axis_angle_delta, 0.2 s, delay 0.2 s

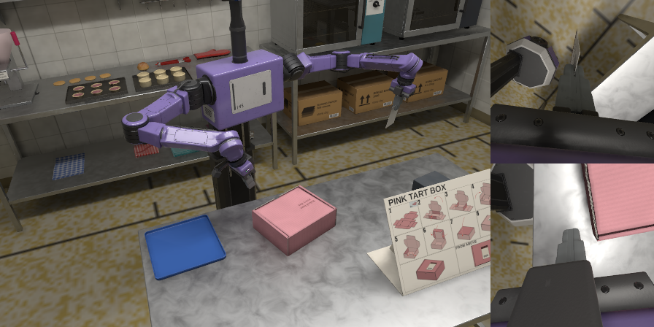R 427 -203 1010, -2 34 -94, 100 7 0, 0. L 363 621 1058, -17 -4 -98, 96 22 -17, 0. Base. Camera 1444 -768 1838, -74 40 -54, 51 86 -7

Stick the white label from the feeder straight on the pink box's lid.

right position: 0.1 0.0 -0.1; rotation: 0.50 0.86 -0.09 0.1
left position: 0.2 -0.1 0.0; rotation: 0.25 0.97 -0.04 0.1; gripper: 0.0
base: 0.0 0.0 0.0
